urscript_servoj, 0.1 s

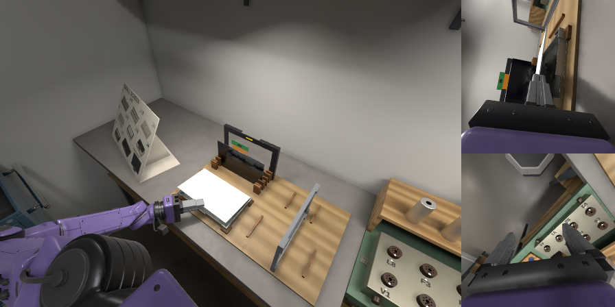R joints 124 74 64 126 66 110 -131, 400 -280 242, 0 0 -100, 57 82 0, 94. L joints 114 125 25 103 20 -53 -33, 365 429 63, 85 -51 -11, -13 1 -99, 1. Torso joints 838. Base. Camera 112 56 701, 55 50 -67, 67 -74 0
servoj([2.1684, 1.2938, 1.1142, 2.2050, 1.1445, 1.9262, -2.2797]) # right
rq_move(0) # right
servoj([1.9901, 2.1890, 0.4378, 1.7909, 0.3528, -0.9205, -0.5714]) # left
rq_move(253) # left
set_torso([0.838])
set_base([0.000, 0.000, 0.0000])

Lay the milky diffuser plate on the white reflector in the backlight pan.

servoj([1.9962, 2.1874, 0.4316, 1.7844, 0.3541, -0.9244, -0.5720]) # left
rq_move(254) # left
set_base([0.000, 0.000, -0.0003])
